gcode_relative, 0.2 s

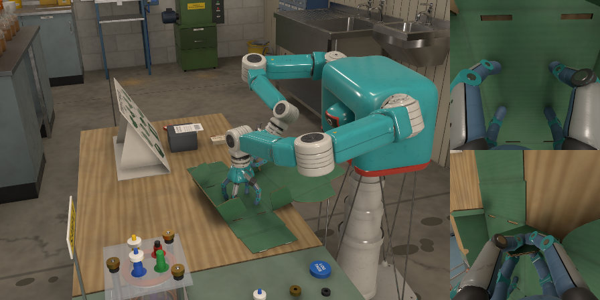R 431 -14 58, 60 10 -80, -71 53 -46, 2, tips 0 -6 122, 6 0 123, 0 9 122, -9 0 122. L 495 149 15, 0 0 -100, 50 87 0, 86, tips 0 50 123, 50 0 123, 0 -50 123, -51 0 123. Base. Camera 684 1379 777, -10 -90 -43, -99 13 -3

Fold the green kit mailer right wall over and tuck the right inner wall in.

T1 G91 G1 X7.6 Y2.8 Z4.1 A-1.9 B6.9 C0.0 S0.0
T1 M100 (index) 0.4 0.0 1.4
T1 M100 (middle) 0.0 -0.3 1.5
T2 G91 G1 X0.0 Y0.0 Z0.0 A0.0 B0.0 C0.0 S85.7
